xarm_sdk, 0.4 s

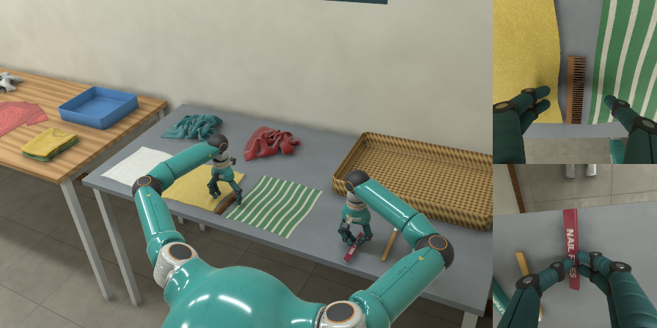R 550 -99 37, 0 1 -100, 4 100 1, 4, tips 0 -11 144, 12 10 145, -12 10 145. L 583 404 32, 1 0 -100, -6 -100 0, 81, tips 0 54 146, 12 -44 145, -12 -45 145. Base. Camera -569 -474 1153, 69 46 -56, 50 -86 -10
right.set_servo_cartesian([549.8, -99.2, 37.4, 179.5, 0.1, 177.8])
right.set_gripper_position(27)
right.move_thumb(0.0, -11.1, 144.2)
right.move_index(11.5, 10.1, 145.4)
right.move_middle(-11.5, 9.9, 145.3)
left.set_servo_cartesian([583.1, 403.9, 32.5, 179.8, -0.5, -3.5])
left.set_gripper_position(545)
left.move_thumb(0.0, 53.6, 145.7)
left.move_index(11.5, -44.0, 144.9)
left.move_middle(-11.5, -44.8, 145.4)
base.move(0.0, 0.0, 0.0)

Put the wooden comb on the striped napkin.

right.set_gripper_position(0)
right.move_thumb(0.0, -3.2, 140.8)
right.move_index(11.5, 5.6, 143.9)
right.move_middle(-11.5, 5.5, 143.9)
left.set_servo_cartesian([582.7, 405.0, 31.3, 179.8, -0.5, -3.5])
left.set_gripper_position(353)
left.move_thumb(0.0, 39.8, 138.1)
left.move_index(11.5, -28.8, 130.3)
left.move_middle(-11.5, -29.2, 130.2)
